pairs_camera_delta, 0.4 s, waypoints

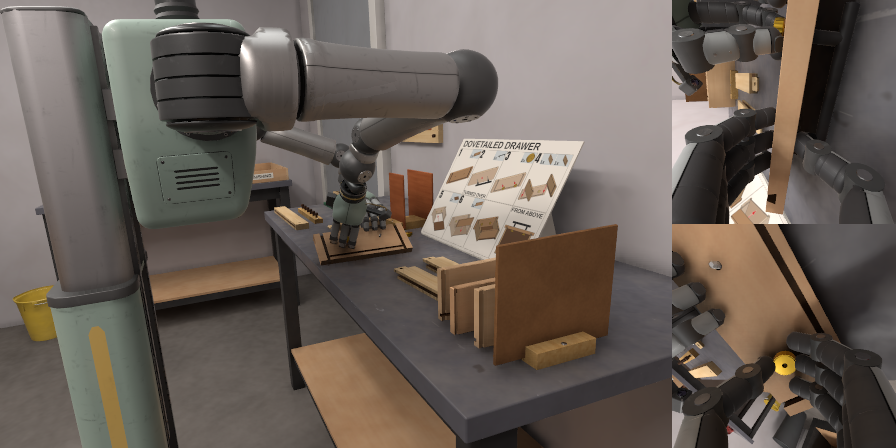R 23 31 1115, -9 66 74, -23 71 -66, 16, tips 0 -17 144, 23 12 144, 0 17 146, -23 11 144. L 98 16 1177, 23 64 -73, -9 76 64, 12, tips 0 16 144, 23 -14 146, 0 -14 146, -23 -15 146. Base. Camera 1141, -7 -97 -22

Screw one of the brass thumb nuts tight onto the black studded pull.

R: position x=+0 y=+1 z=+1 rotation rx=-4.8 ry=+34.7 rz=+38.9 grip=-15 thumb thumb_x=+0 thumb_y=+10 thumb_z=-4 index index_x=+0 index_y=+0 index_z=+0 middle middle_x=+0 middle_y=-9 middle_z=-2 ring ring_x=+0 ring_y=+0 ring_z=+0 | L: position x=+0 y=+0 z=-1 rotation rx=-0.2 ry=-0.2 rz=+0.1 grip=-12 thumb thumb_x=+0 thumb_y=-21 thumb_z=-11 index index_x=+0 index_y=+9 index_z=-3 middle middle_x=+0 middle_y=+13 middle_z=-6 ring ring_x=+0 ring_y=+15 ring_z=-7 | base forward=+0 left=+0 turn_left=+0.0
